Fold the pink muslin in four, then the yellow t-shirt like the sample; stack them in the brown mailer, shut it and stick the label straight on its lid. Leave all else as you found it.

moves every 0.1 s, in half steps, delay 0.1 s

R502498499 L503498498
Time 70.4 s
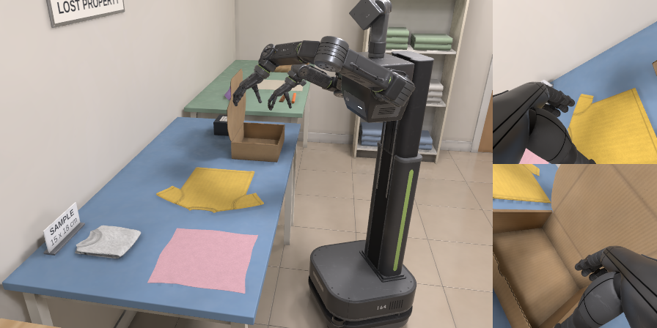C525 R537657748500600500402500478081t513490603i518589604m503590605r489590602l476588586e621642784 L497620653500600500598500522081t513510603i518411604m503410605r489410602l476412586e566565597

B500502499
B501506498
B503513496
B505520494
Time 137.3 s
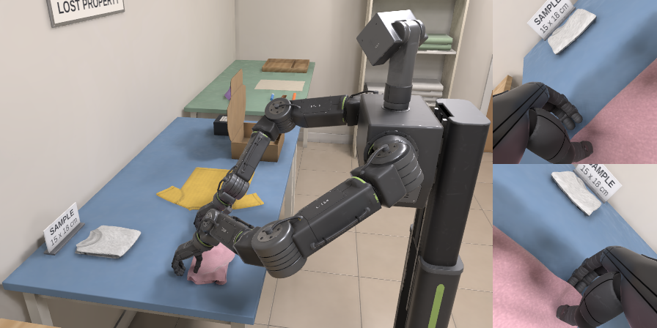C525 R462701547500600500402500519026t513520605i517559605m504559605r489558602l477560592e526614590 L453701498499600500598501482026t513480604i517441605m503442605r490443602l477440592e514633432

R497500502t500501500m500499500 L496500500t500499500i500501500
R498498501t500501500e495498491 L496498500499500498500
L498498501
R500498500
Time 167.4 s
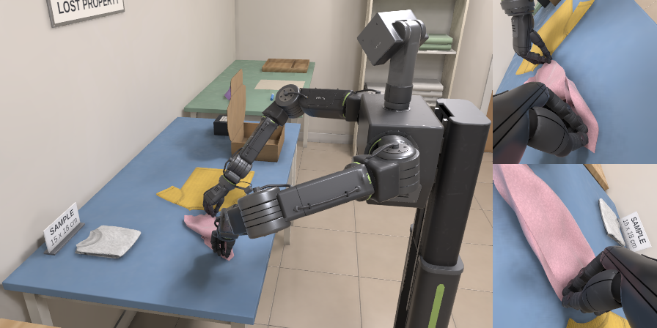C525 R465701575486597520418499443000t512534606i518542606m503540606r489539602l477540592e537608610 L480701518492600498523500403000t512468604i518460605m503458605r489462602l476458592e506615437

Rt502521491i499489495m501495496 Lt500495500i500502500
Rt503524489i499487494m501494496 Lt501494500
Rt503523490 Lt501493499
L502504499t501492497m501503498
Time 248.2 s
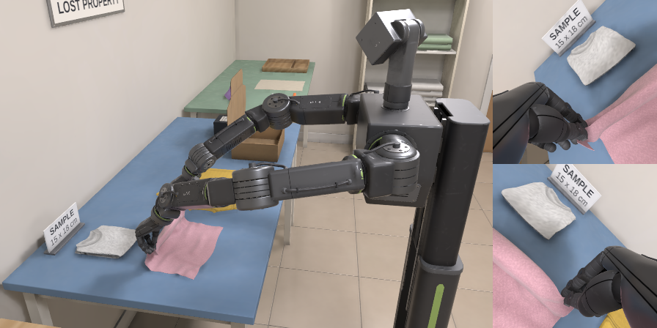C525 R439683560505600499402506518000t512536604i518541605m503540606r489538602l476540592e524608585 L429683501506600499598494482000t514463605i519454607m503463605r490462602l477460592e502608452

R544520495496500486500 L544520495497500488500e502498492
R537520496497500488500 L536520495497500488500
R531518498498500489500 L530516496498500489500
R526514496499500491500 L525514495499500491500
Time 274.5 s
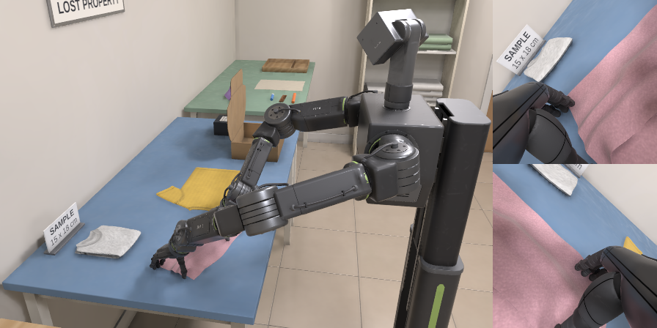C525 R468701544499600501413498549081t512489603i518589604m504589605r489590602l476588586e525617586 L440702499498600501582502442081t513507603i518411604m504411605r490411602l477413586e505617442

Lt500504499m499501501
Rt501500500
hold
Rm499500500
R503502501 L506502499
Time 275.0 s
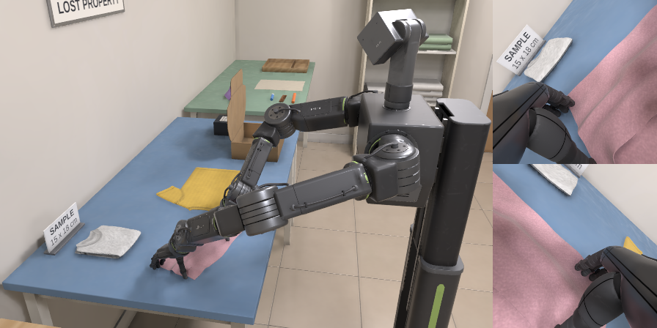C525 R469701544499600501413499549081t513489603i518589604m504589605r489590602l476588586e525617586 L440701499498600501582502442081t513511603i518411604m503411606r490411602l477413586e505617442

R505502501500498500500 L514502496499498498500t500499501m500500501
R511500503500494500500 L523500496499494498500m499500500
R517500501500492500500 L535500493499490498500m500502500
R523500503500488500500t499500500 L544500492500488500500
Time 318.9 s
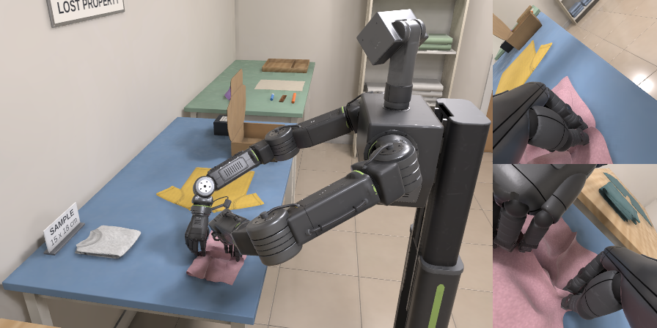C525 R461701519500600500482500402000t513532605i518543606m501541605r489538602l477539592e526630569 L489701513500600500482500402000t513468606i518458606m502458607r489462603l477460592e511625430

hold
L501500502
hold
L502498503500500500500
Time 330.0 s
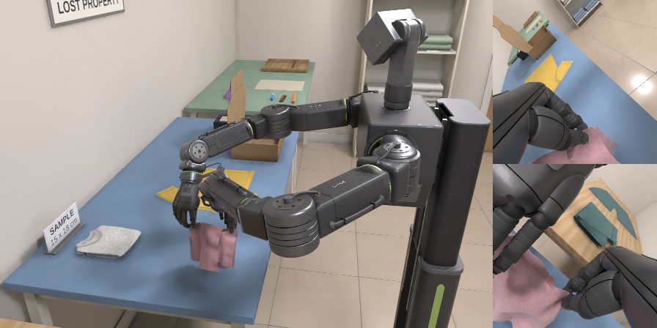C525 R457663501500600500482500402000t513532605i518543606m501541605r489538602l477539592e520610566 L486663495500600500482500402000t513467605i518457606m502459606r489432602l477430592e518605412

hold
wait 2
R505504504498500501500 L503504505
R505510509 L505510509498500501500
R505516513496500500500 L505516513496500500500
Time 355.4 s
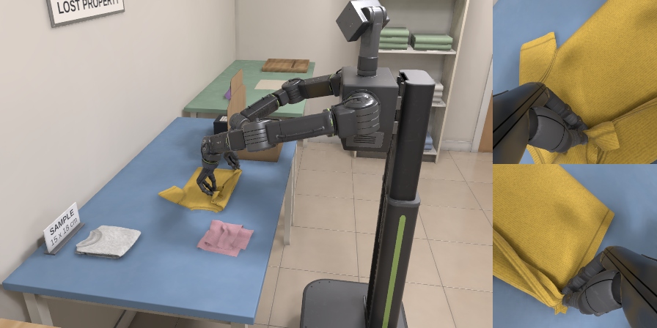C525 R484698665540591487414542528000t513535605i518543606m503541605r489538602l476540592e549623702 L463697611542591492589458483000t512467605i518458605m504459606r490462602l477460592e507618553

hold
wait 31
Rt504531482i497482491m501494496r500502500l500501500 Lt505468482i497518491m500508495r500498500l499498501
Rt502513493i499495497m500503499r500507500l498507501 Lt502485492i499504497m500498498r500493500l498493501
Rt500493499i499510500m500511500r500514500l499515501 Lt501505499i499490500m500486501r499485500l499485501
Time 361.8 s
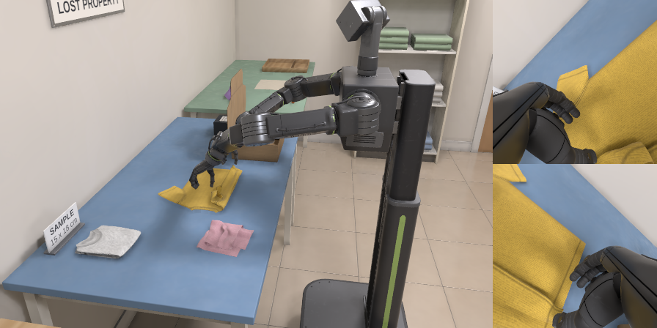C525 R476691666508600497405509531049t513509605i518571605m503570606r490568602l477571592e552622705 L455690611505600499598495482047t512490604i517431605m503430605r489431602l477428592e505610546

R496504489501502506500e490502492 L525488483505500520500e501488474
R496506489501500506500l500503499 L526490482503500521500
R496504489501500506500l499503499 L528494484503500521500
R497506490503500505500 L529498483503500521500
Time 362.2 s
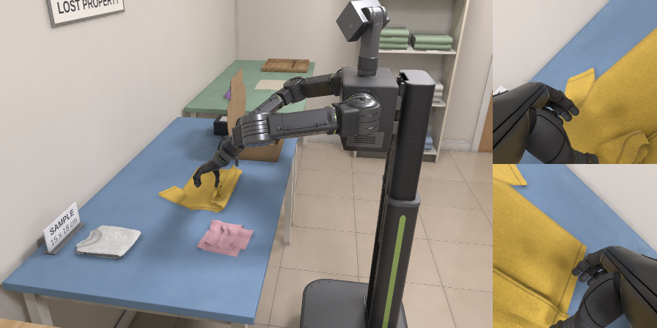C525 R475693664505600498405505532066t513500605i518578605m503578605r490579602l477579590e551622704 L459688608492600501598508482053t512493604i517429605m503428605r489428602l477426591e505608541

R496506489 L529500485503500521500
R496508486502500503500 L529504483503500521500
R496508486 L530506484505500520500
R496510486 L528510484505500520500
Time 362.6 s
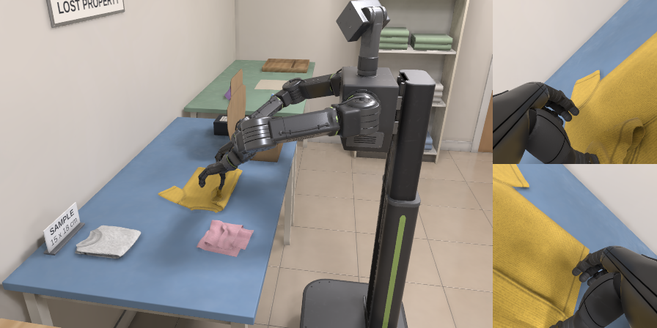C525 R474694662503600499405503532066t513499605i518578605m503578605r490579602l477580590e550624702 L463688606479598503596521483053t512493604i517429605m503428605r489428602l477426591e506610536

R497510488499500503500 L527514486503500521500e505524492
R498514489 L523520488503500521500e504526500
R500520493 L521524492505500520500
R500522496500500500500 L516526495503500517500
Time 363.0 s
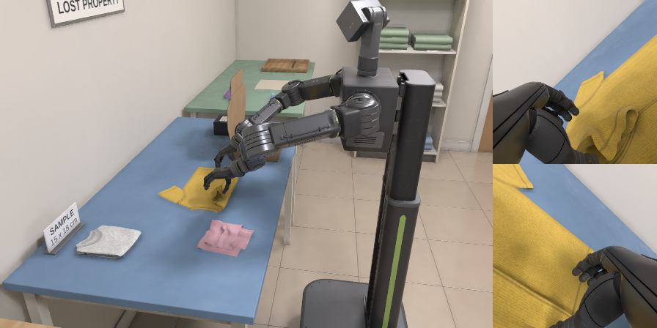C525 R473696660502600499405502532066t513499605i518578605m503578605r490579602l477580590e549625701 L467691603467594505593534483053t512493604i517429605m503428605r489428602l477426591e507614534

R501520497 L512524497503500512500
hold
hold
R503500498 L502500499
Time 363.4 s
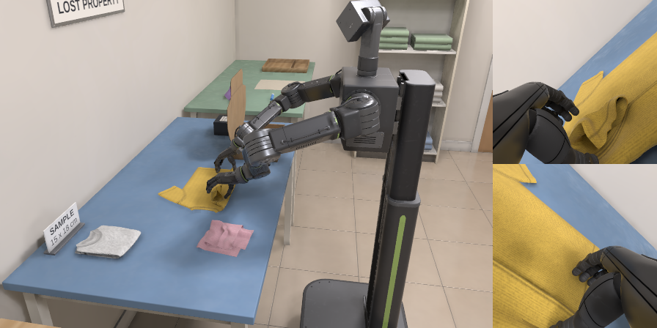C525 R473700660502600499405502532066t513499605i518578605m503578605r490579602l477580590e549627699 L468695603460592507590540484053t512493604i517429605m503428605r489428602l477426591e508619534

L502500499
hold
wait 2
L497498499
L489498502
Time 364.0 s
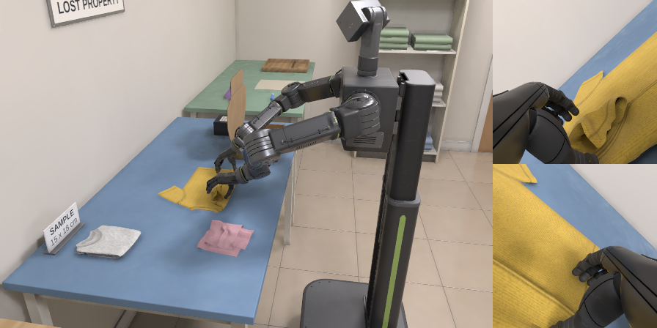C525 R473700660502600499405502532066t513499605i518578605m503578605r490579602l477580590e549628699 L468695603460592507590540484053t512493604i517429605m503428605r489428602l477426591e508620535

L480500502
L474500504
L468500505
L465498507501502502500e498496515
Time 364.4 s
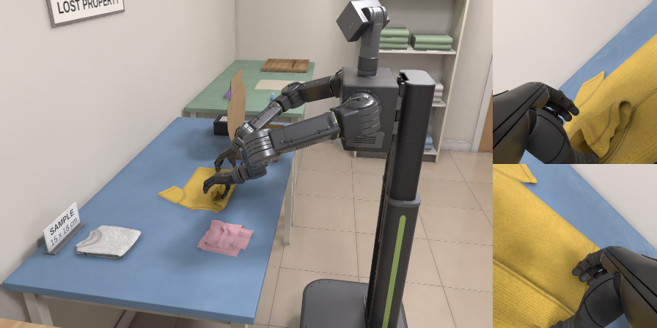C525 R473700660502600499405502532066t513499605i518578605m503578605r490579602l477580590e549628699 L464695604460592507590540484053t512493604i517429605m503428605r489428602l477426591e508620535

L462498506
L462498506
L461498509500500500500
L461498509
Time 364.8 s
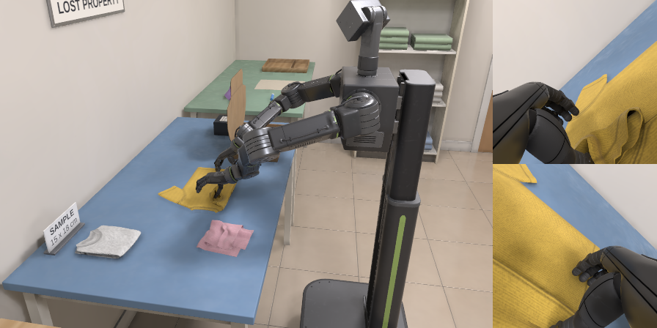C525 R473700660502600499405502532066t513499605i518578605m503578605r490579602l477580590e549627699 L457695605460591507590541483053t512493604i517429605m503428605r489428602l477426591e508619538

L460498507499500498500
L460500507
L461500509501500497500e497498527
L461498509501500497500
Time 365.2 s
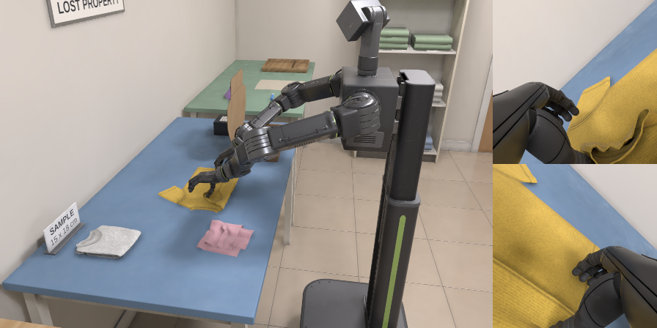C525 R473700660502600499405502532066t513499605i518578605m503578605r490579602l477580590e549627699 L450695607461592507590539483053t512493604i517429605m503428605r489428602l477426591e507620541

L461498509500500496500
L461498509
L461498512500500496500
L462498511
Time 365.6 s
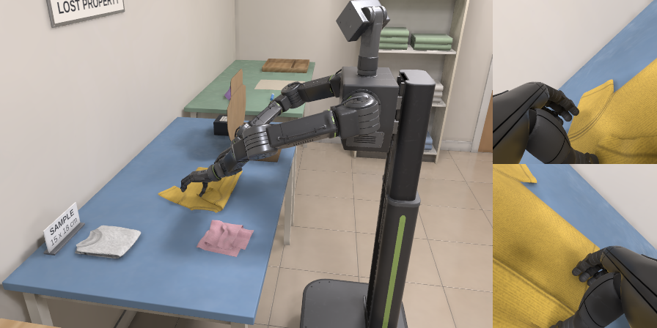C525 R473700660502600499405502532066t513499605i518578605m503578605r490579602l477580590e549627699 L443696609464593507591537483053t512493604i517429605m503428605r489428602l477426591e507620545

L464498510501500497500e505516527
L470498508499500498500e505520525
L475500505499500498500
L483498503
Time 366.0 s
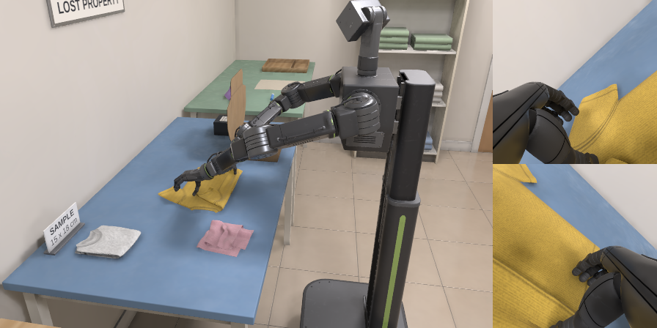C525 R473700660502600499405502532066t513499605i518578605m503578605r490579602l477580590e549627699 L436696611466594506592535483053t512493604i517429605m503428605r489428602l477426591e508622550

L491498501
hold
hold
hold
L508490498500500496500t500502500i500497500m500498500r500498500l500500501
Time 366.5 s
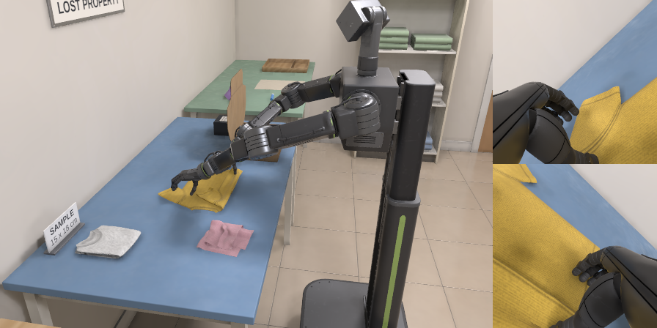C525 R473700660502600499405502532066t513499605i518578605m503578605r490579602l477580590e549627699 L434696611466594506592535483053t512493604i517429605m503428605r489428602l477426591e508623552

L514480496499500491500t500505500i500494500m500494500r500494500l500498500
L525472492498500485500m500495500r500495500l500498499
L535470488498500480500l500496499
L550478487496500477500
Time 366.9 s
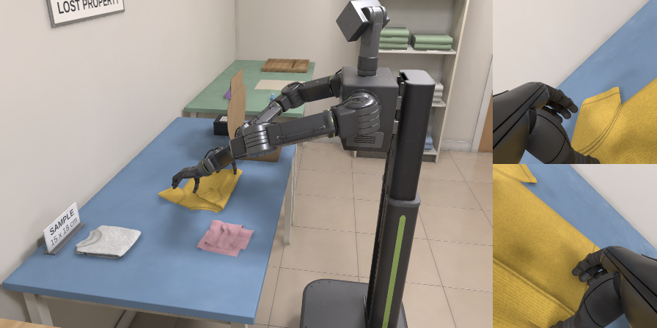C525 R473700660502600499405502532066t513499605i518578605m503578605r490579602l477580590e549627699 L437693611472596505594529483062t512498604i517423605m503423605r489423602l478425591e507620549

L561488482496500477500
L572498480497500479500e494474471
L577502480497500479500
L577504480497500479500
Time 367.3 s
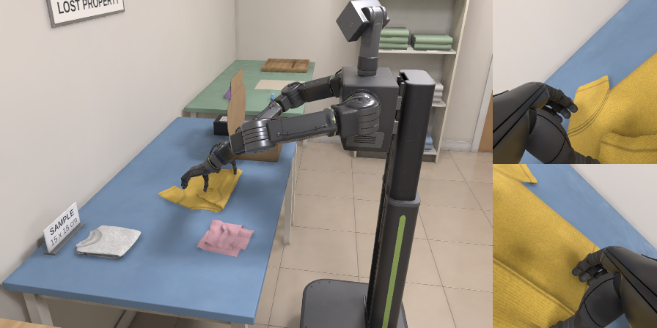C525 R473700660502600499405502532066t513499605i518578605m503578605r490579602l477580590e549627699 L448691608484599503597516482063t512498604i517423605m503423605r489422602l478422591e506614543

L571510483496500477500
L559520486496500481500
L545530490495500484500
L533538492497500488500e501514506
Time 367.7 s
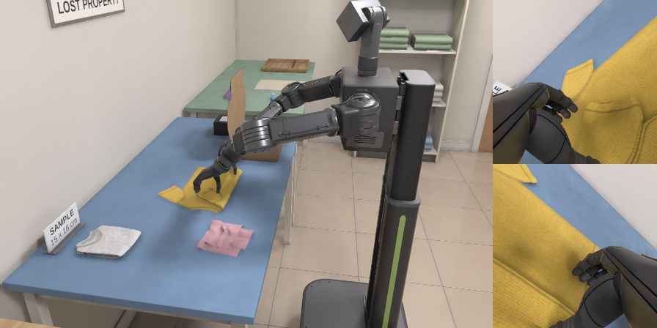C525 R473700660502600499405502532066t513499605i518578605m503578605r490579602l477580590e549627699 L460693605495600501598505482063t512498604i517423605m503423605r489422602l478422591e506612538

L520538495e502516511
L512526497
hold
L503502498
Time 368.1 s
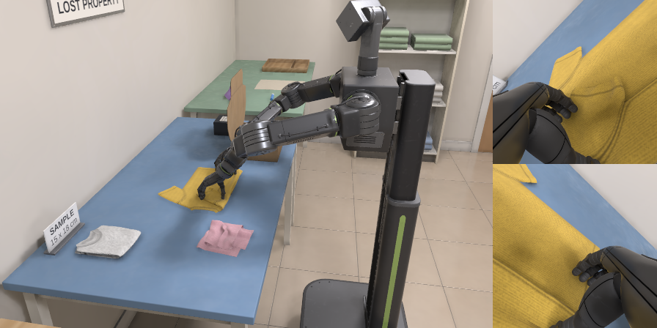C525 R473700660502600499405502532066t513499605i518578605m503578605r490579602l477580590e549627699 L463699604500600500598500482063t512498604i517423605m503423605r489422602l478422591e506614539

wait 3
R502500499 L502500499
hold
R502502499
L502500499
L502502499
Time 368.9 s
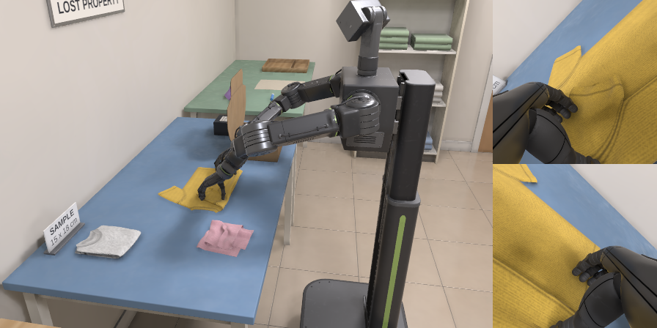C525 R473700660502600499405502532066t513499605i518578605m503578605r490579602l477580590e549628699 L463700604500600500598500482063t512498604i517423605m503423605r489422602l478422591e506614539

Rt500501500
hold
hold
hold
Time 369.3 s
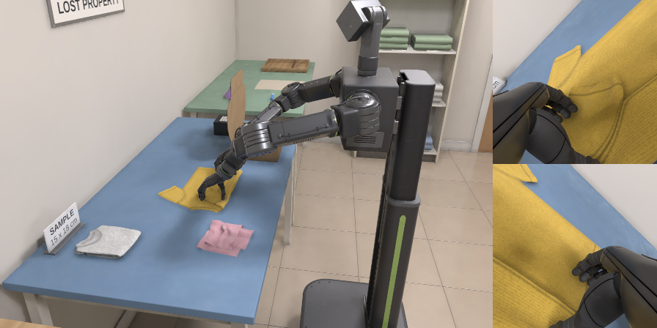C525 R473700660502600499405502532066t513500605i518578605m503578605r490579602l477580590e549628699 L463700604500600500598500482063t512498604i517423605m503423605r489422602l478422591e506615539

hold
L503498498
R508500498 L510500497
R517500497 L517500497
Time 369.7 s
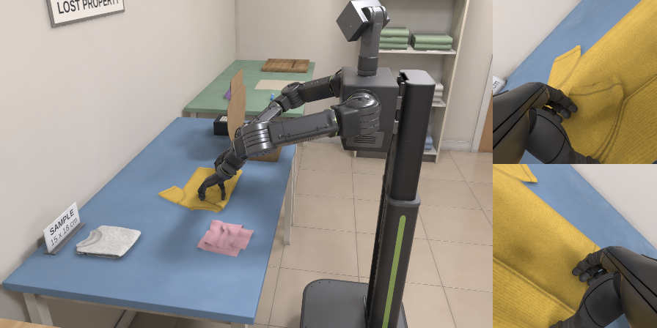C525 R473700660502600499405502532066t513500605i518578605m503578605r490579602l477580590e549628699 L463700604500600500598500482063t512498604i517423605m503423605r489422602l478422591e506615539

R529500494 L527502495
R537500492 L537500492
R542500492 L543500491
R546500491 L546500491
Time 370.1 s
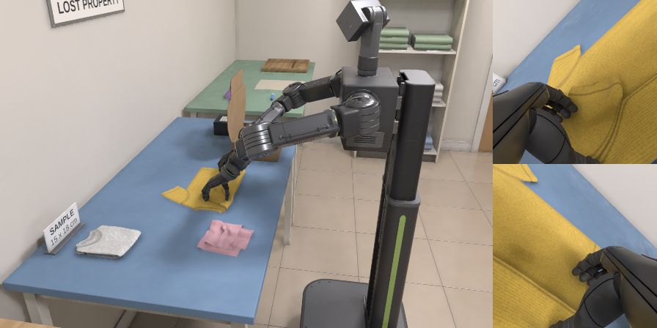C525 R478700659502600499405502532066t513500605i518578605m503579605r490579602l477580590e551628701 L468700603500600500598500482063t512498604i517423605m503423605r489422602l478422591e507615537

R546500491 L546502491t500501500
R548502490 L548502490
R548502490 L548502490499500498500
R548500490 L548500490
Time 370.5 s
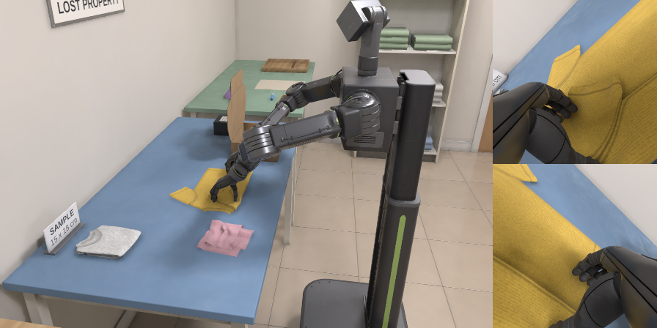C525 R486701657501600499405502532066t513500605i518579605m503579605r490579602l477580590e554629704 L476700602500600500598501482064t512499604i517422605m503422605r489422602l478422591e507616534

R546500491 L546502491
R546502491t500499499 L547502493
R546502491 L546502491
R544502492 L544502492
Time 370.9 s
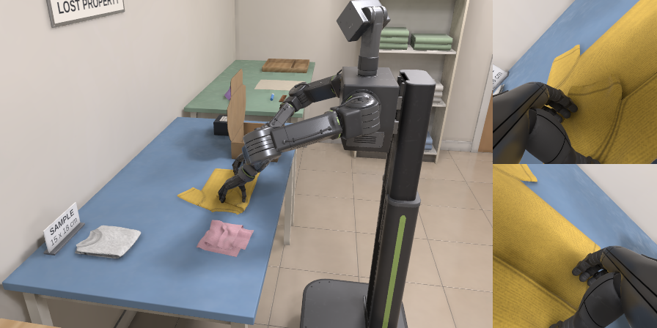C525 R494701656501600499405502532066t513500604i518579605m503579605r490579602l477580590e558630706 L484700601500600500598500482064t512499604i517422605m503422605r489422602l478422591e508617531

R538502494t499499500 L537502492i500501500
R529502494 L529502494t501500500
hold
Li501501500m500501500
